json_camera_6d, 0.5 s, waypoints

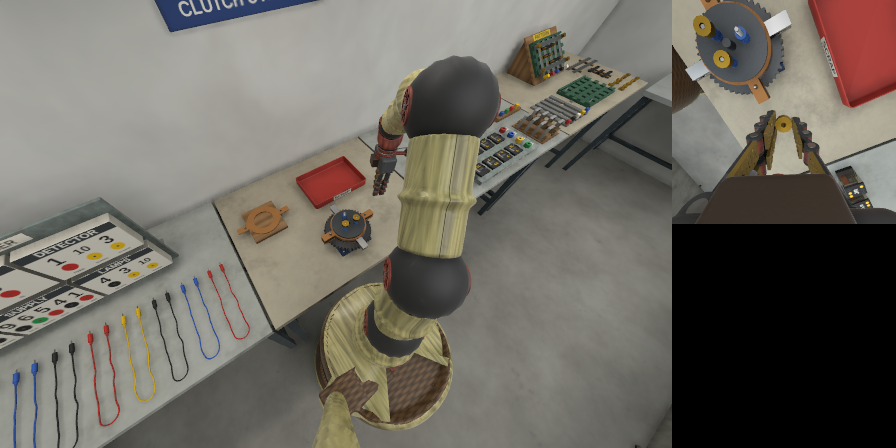R 164 -143 916, -1 54 84, -17 -83 53, 25. Camera 880, 0 -53 -85
{"arm": {"position": [0.164, -0.143, 0.916], "rotation": [-0.985, 0.140, -0.105, -0.174, -0.830, 0.530], "gripper": 0.025}}

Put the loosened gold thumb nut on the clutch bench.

{"arm": {"position": [0.229, -0.155, 0.979], "rotation": [-0.724, -0.586, 0.365, 0.690, -0.609, 0.391], "gripper": 0.015}}
